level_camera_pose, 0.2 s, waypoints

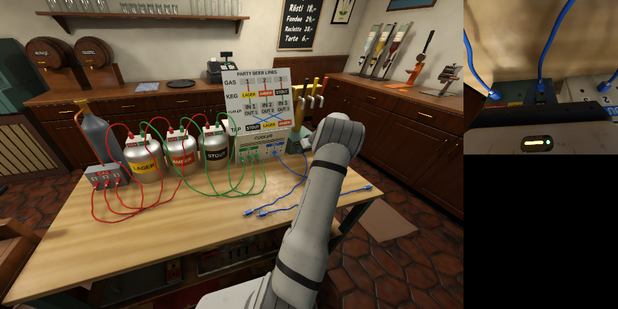R 395 538 754, -14 87 47, -96 0 -28, 15. Base. Camera 1396, 0 60 80, 100 0 0
R599635439486587547404500472015 B500500500

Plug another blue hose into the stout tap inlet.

R599635440486587547404500472000
